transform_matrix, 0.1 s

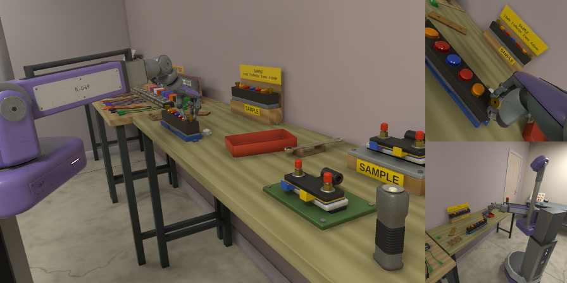R 361 579 91, -1 0 -100, 68 74 -1, 16, tips 16 32 121, 24 63 123, 6 63 123, -8 29 66, -17 31 57. Base. Camera 671 -712 387, -17 94 -29, 99 15 -8
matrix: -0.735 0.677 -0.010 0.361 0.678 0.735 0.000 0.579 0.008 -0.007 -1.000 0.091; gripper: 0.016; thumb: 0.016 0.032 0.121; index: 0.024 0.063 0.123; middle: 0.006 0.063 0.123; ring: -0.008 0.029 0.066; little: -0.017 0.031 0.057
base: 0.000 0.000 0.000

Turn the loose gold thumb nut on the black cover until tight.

matrix: -0.314 0.949 0.000 0.361 0.949 0.314 -0.003 0.580 -0.003 -0.001 -1.000 0.090; gripper: 0.001; thumb: 0.017 0.047 0.116; index: 0.022 0.054 0.121; middle: 0.005 0.052 0.119; ring: -0.008 0.029 0.063; little: -0.016 0.031 0.058
